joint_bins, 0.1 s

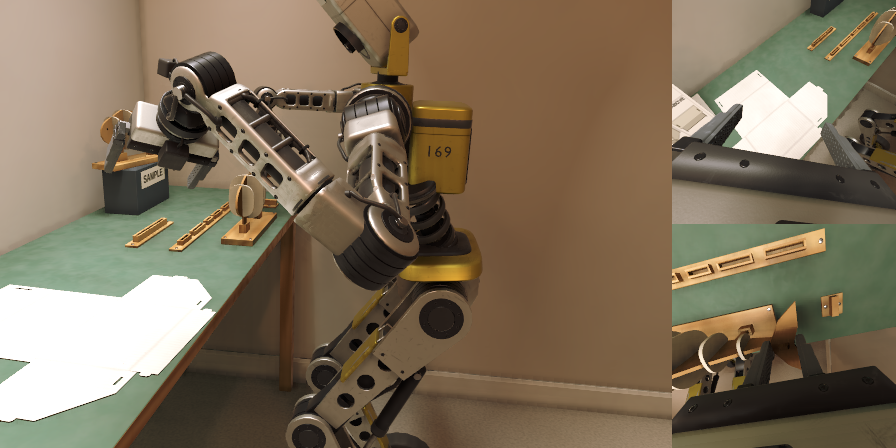R joints 76 80 -75 105 -92 92 23, 389 -412 129, 0 0 -100, 2 -100 0, 33. L joints -19 64 55 121 105 -86 137, 363 369 276, 57 -50 -65, -79 -55 -27, 110. Torso joints 327. Base. Camera -3 1155 443, 11 -95 -28, -99 -13 4

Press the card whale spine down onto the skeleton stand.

128 128 128 128 128 128 128 111 128 128 128 128 128 128 128 255 128 128 128 128
